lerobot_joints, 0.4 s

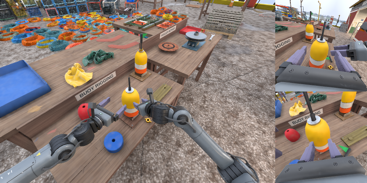R joints 32 29 -27 106 -41 -56 -112, 647 -150 910, 81 20 -55, 24 -97 0, 45. L joints 69 38 -89 100 4 -17 -106, 638 -22 957, 69 -71 -17, -72 -70 0, 94. Torso joints 312. Base. Head -16 46. Camera 237 -22 1447, 67 -19 -72, -28 -96 0
{"right_j1.pos": 32.0, "right_j2.pos": 29.4, "right_j3.pos": -27.4, "right_j4.pos": 106.5, "right_j5.pos": -41.1, "right_j6.pos": -56.2, "right_j7.pos": -111.9, "right_grip.pos": 48, "left_j1.pos": 69.3, "left_j2.pos": 37.9, "left_j3.pos": -89.3, "left_j4.pos": 100.0, "left_j5.pos": 4.3, "left_j6.pos": -17.0, "left_j7.pos": -105.9, "left_grip.pos": 100, "t1.pos": 311.9, "forward.pos": 0.0, "left.pos": 0.0, "turn_left.pos": 0.0, "pan.pos": -16.1, "tilt.pos": 45.9}

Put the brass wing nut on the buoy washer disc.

{"right_j1.pos": 23.6, "right_j2.pos": 37.5, "right_j3.pos": -28.7, "right_j4.pos": 101.9, "right_j5.pos": -32.6, "right_j6.pos": -38.1, "right_j7.pos": -122.0, "right_grip.pos": 48, "left_j1.pos": 69.3, "left_j2.pos": 37.9, "left_j3.pos": -89.3, "left_j4.pos": 100.0, "left_j5.pos": 4.2, "left_j6.pos": -17.0, "left_j7.pos": -105.9, "left_grip.pos": 100, "t1.pos": 311.2, "forward.pos": 0.0, "left.pos": 0.0, "turn_left.pos": 0.0, "pan.pos": -16.1, "tilt.pos": 46.0}
